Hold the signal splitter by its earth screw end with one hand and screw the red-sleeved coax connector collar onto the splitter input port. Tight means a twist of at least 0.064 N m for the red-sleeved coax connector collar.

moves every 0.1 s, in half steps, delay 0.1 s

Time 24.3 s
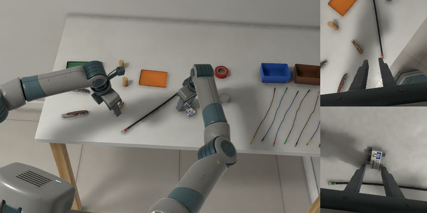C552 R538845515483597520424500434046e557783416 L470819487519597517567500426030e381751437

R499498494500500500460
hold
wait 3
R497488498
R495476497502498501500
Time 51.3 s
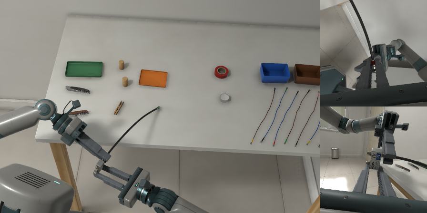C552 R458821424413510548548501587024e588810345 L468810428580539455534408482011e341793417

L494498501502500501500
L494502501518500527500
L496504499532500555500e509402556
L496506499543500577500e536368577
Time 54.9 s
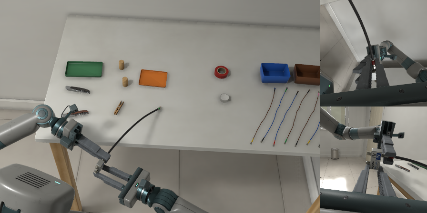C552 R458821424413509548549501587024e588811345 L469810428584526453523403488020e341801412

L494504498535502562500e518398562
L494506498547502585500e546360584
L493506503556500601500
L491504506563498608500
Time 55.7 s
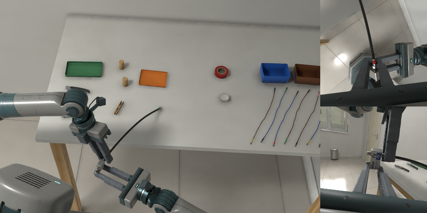C552 R459821424413508549549501587024e588811345 L467813429523596486584473454023e366755435

L487492505555500595500e735378473
L489490502545500578500e703396455
L490492500531500554500
L492496497515500528486
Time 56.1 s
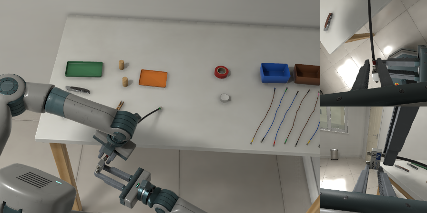C552 R459821424413508549549501587024e588811345 L465812430467593518581537455023e405733433

L497498498500500497500
L500502497484500471500
L502502494467500442497
L506502492455500419500
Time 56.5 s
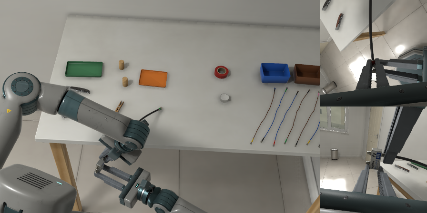C552 R459821424413508549549501587024e588811345 L464812430461589521578545457011e410729432

L509500491445500402497
L509498491440500391497e252646500
L509496491439500388500
L510492490438500387500
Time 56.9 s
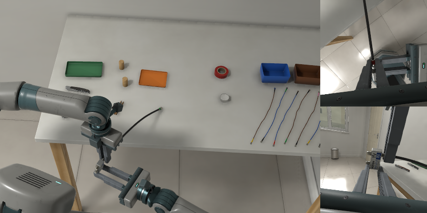C552 R458822424413509548549501587024e588811345 L466813429510599493587489452011e375744436

L509490491440500391500
L506488495442498395500e384702408
L502488497448498404500e425684405
L500490500457496418500
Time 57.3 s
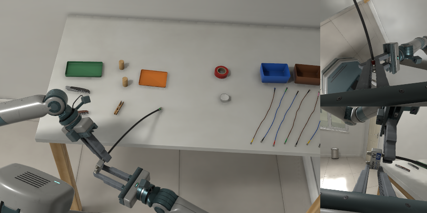C552 R458821424413510548549501587024e588810345 L468811428569561460553421471011e342784421

L497492500468496438500
L496494502482498463500
L496498502495498489512
L494500501510500517500
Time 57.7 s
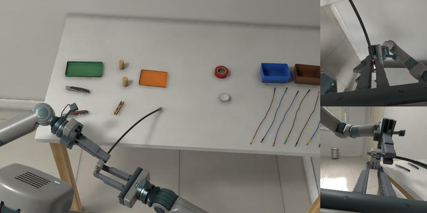C552 R458822424413510548548501587024e588810345 L468810428584528454525404487011e341799413

L496504499525500545500e502416548
L495504497539502572500e527380573
L496508499552500593500
L492506504559500603500
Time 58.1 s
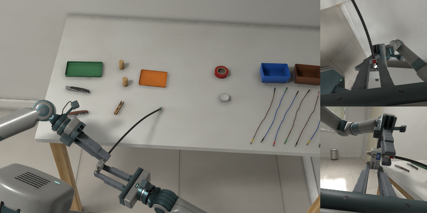C552 R459821424413508549549501587024e588810345 L468811428577548457542412477023e341790418

L490504507563500608500
L487502508563500611500
L485500507565500612500
L485498507563500611500
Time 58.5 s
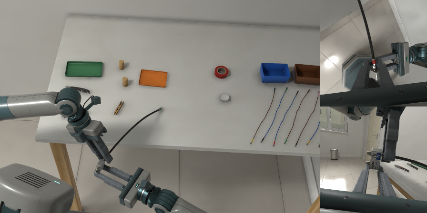C552 R459821424413508549549501587024e588811344 L467813429533593481581462455023e361758434

L485496507561500604500e753368486
L488492504551500590500e728386463
L489492502541500571500e684416454
L491492499526500543500
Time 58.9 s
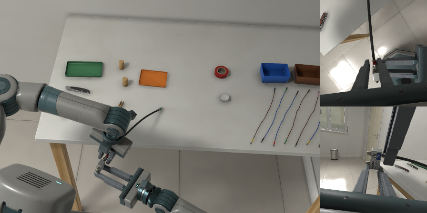C552 R459821424413508549549501587024e588811345 L465813430474595514583530454023e400734434

L494498498510500517486
L497500498492500487500
L500502497476500461500
L505502493461500431496
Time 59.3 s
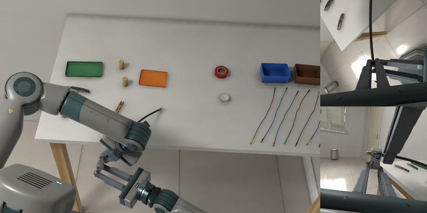C552 R459821424413508549549501587024e587811345 L464812430458588523577548458012e413728431

L506502492449500410500
L507500490442500395500
L509496491440500391500e253662489
L510494490438500390500e276686459
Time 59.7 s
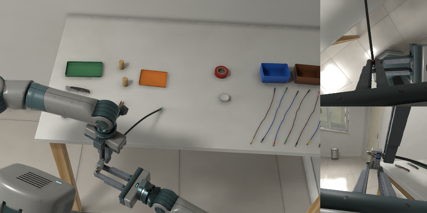C552 R459822424413509548549501587024e588810345 L466813429501600499587499452011e380739436

L510490490438500390500e315704432
L509490491442498392500e352706415
L505488496444498396500e399704404
L501490498452496409500e441680407
